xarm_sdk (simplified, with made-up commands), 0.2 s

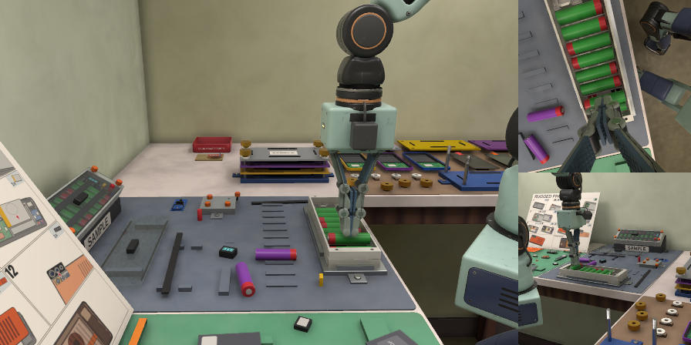R 261 175 883, 0 0 -100, -75 -66 0, 0. Base. Camera -9 705 1146, 62 -72 -30, -76 -65 0
arm.set_servo_cartesian([260.7, 174.6, 883.3, 179.9, 0.0, -48.5])
arm.set_gripper_position(0)
base.move(0.0, 0.0, 0.0)

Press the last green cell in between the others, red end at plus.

arm.set_servo_cartesian([260.7, 174.1, 871.6, 179.9, 0.0, -48.5])
arm.set_gripper_position(1)
base.move(-0.1, 0.1, 0.0)
